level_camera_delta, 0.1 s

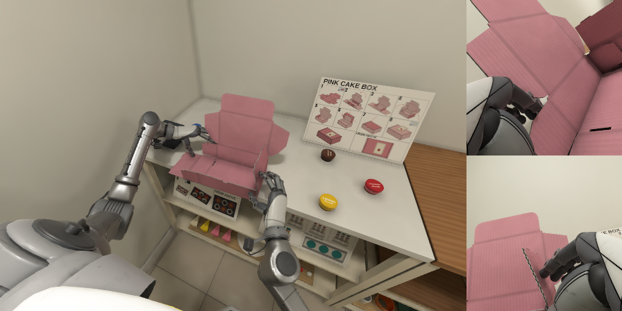R 76 487 366, -41 35 84, 54 -65 53, 62, tips 13 20 136, 24 95 138, 6 101 136, -11 103 131. L -128 527 608, 49 87 5, -84 48 -24, 104, tips 9 10 133, 25 -112 135, 7 -112 136, -11 -113 131. Base. Head 25 43. Camera 1433, 0 68 73, 100 0 0

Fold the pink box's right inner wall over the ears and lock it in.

R496501507501499496482t498502498i500493498m500493499r500496500 L504509500506501493499t501496501i500499500m500499500 B500500500 E499500
